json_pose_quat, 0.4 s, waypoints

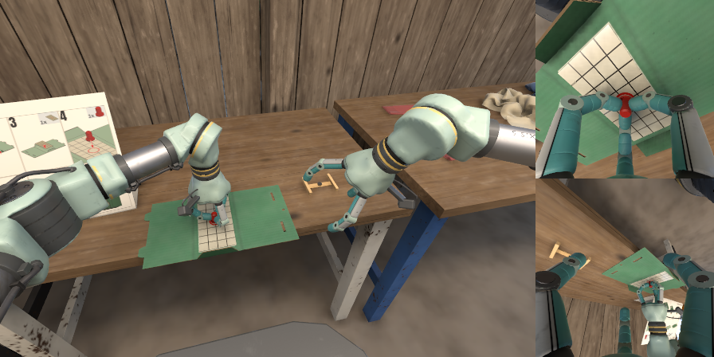R 470 -246 119, 35 35 -87, -31 92 25, 119, tips 0 -68 147, 58 34 146, -59 34 146. L 567 11 9, 0 0 -100, 11 99 0, 10, tips 0 15 132, 12 -6 132, -10 -5 132. Base. Camera 109 -21 513, 75 -17 -64, -22 -97 0
{"right": {"position": [0.470, -0.246, 0.119], "rotation": [0.205, -0.128, 0.958, 0.156], "gripper": 0.119, "thumb": [0.000, -0.068, 0.147], "index": [0.058, 0.034, 0.146], "middle": [-0.059, 0.034, 0.146]}, "left": {"position": [0.567, 0.011, 0.009], "rotation": [0.001, -0.056, -0.998, 0.001], "gripper": 0.010, "thumb": [0.000, 0.015, 0.132], "index": [0.012, -0.006, 0.132], "middle": [-0.010, -0.005, 0.132]}, "base": [0.000, 0.000, 0.000]}

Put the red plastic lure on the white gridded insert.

{"right": {"gripper": 0.120, "index": [0.058, 0.033, 0.147]}, "left": {"position": [0.568, 0.011, 0.006], "rotation": [0.000, -0.055, -0.998, 0.001], "gripper": 0.013, "thumb": [0.000, 0.017, 0.133], "index": [0.014, -0.007, 0.133], "middle": [-0.011, -0.007, 0.132]}, "base": [0.000, 0.000, -0.001]}
